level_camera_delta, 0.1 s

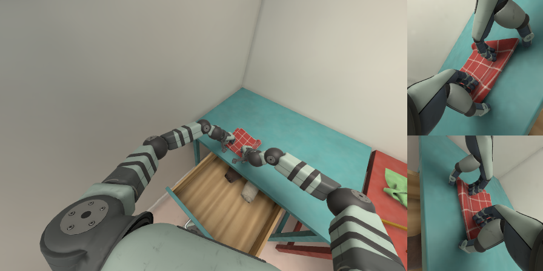R 220 681 375, 0 100 3, 12 -3 99, 54, tips 13 6 105, 17 73 105, 4 73 105, -11 74 102. L 146 677 454, 2 100 3, -85 3 -52, 46, tips 13 -10 104, 18 -69 105, 3 -68 106, -11 -68 103. Base. Head 18 52. Camera 1496, 0 79 61, 100 0 0

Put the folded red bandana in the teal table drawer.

R499501500500500500501t500500500i500500500m500500500r500501500 L500501499500500500501t500500500i500500500m500500500r500500500 B500500500
